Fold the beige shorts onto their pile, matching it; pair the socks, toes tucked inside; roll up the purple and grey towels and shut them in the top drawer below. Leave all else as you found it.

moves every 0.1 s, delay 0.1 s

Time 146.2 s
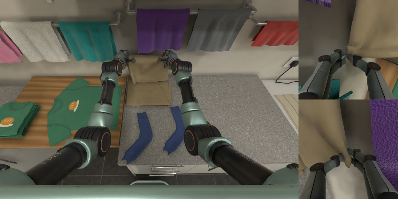C553 R526627423477541588513411544002t500484643i512502647m488503646e547611292 L468628422514541590510590458000t500508645i512494647m488495646e455612290 E500554

R501519482496499500500 L499518482496501499500
R501518481496499500500 L499517481497501499500
R501518480496498501500 L499518480497501499500
R500516480496497501500 L499516479496500499500
R501516479496496501500 L499516479496500499500
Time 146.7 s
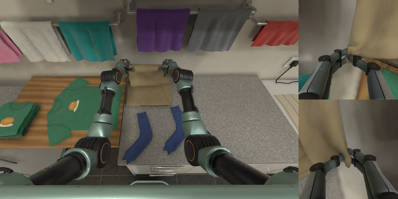C553 R526637414474546585513415550002t500483643i512502647m488503646e547616285 L468637413516546587511587452000t500508645i512494647m488495646e455618282 E500554

R501516479496496502500 L499516479496501499500
R501517479496497502500 L499516480497501499500
R501517479496497501500 L499516480497501499500
R501516479496497501500 L500516479496501499500
R501516480496497501500 L499515479496501500500
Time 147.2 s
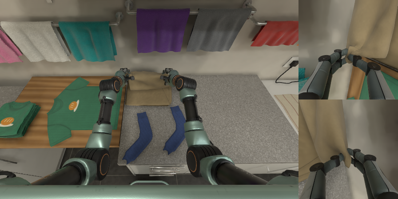C553 R526645404468550580512418556002t500483643i512502647m488503646e549621277 L468645403518550584512584447000t500508645i512494647m488495646e455622274 E500554

R500517479496498501500 L499516479496501499500
R500517479496498501500 L499516479497501499500
R500517479497498501500 L499517479497502499500
R501516479497498501500 L499517479497502499500
R501516480497499502500 L499516480497501499500
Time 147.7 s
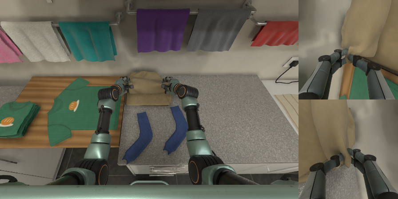C553 R526654394464554576512422561002t500483643i512502646m488503646e550624270 L468654393522555581512581442000t500508645i512494647m488495646e454625266 E500554

R501516480497499502500 L500516479496501499500
R501515480497499501500 L500516479496501499500
R500514479497499500500 L499516479497500500500
R500514479497499500500 L499516479497500500500
R500514480497499501500 L500515479497500499500
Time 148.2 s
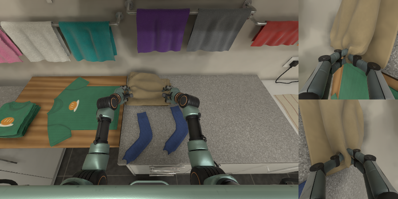C553 R526662384462558573512426566002t500483643i512502646m488503646e551627262 L468662383523559578513577438000t500508645i512494647m488495646e454628258 E500554

R501514480497500501500 L500514480497501499500
R501510484497500500500 L500511484
R500508488 L499508488498500500500
R500504493 L499504493498500500500
hold
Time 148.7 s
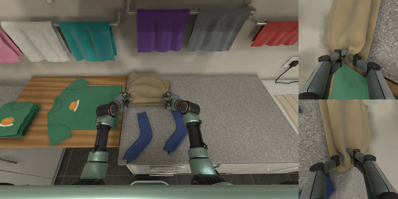C553 R527667378462560571513428568002t500483643i512502646m488503646e551628257 L468667377524561575513575435000t500508645i512494647m488495646e454629253 E500554

L500502498
hold
hold
R501499497498499500500 L500500496
R501498495 L500499495498500501500
R501497493497499500500 L500499493496501501500
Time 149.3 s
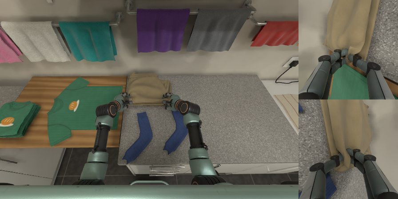C553 R527667377461561569512429569002t500483643i512502646m488503646e551628256 L468667376524562575513574435000t500508645i512494647m488495646e454629252 E500554

R500498491496499500500 L500499491496501501500
R500498490496499500500 L500499490496501500500
R500499490497499500500 L500500490496501500500
R500500492497499500500 L500500491
R501500494 L500500493498500500500
